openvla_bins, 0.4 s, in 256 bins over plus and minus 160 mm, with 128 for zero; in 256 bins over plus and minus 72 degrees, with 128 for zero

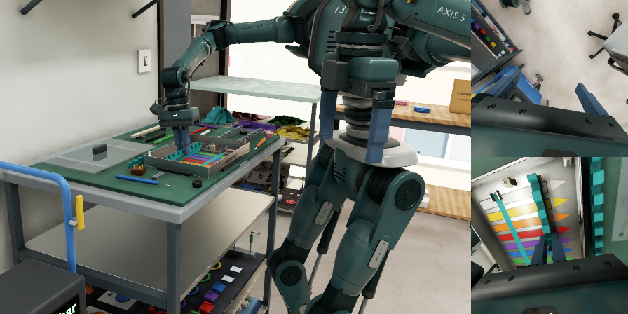R -152 -20 1284, 10 97 21, -91 1 42, 11. L 162 -22 631, -4 95 30, 34 30 -89, 110. Base. Camera 1251, 4 -95 -30

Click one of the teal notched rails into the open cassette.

128 130 130 129 128 128 1 128 128 128 128 128 128 255 128 128 128
